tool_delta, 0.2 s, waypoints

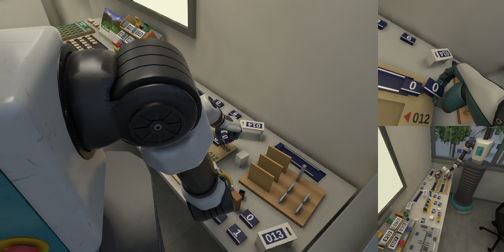R 132 676 664, 2 100 1, 92 -2 40, 29, tips 16 26 124, 23 70 125, 6 70 125, -10 43 56, -22 42 51. Base. Camera 754, -1 68 74, 100 1 0

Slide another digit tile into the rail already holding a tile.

R499503504500500496485t503522493i499490497m500488496r500500501l500500500 B500500500
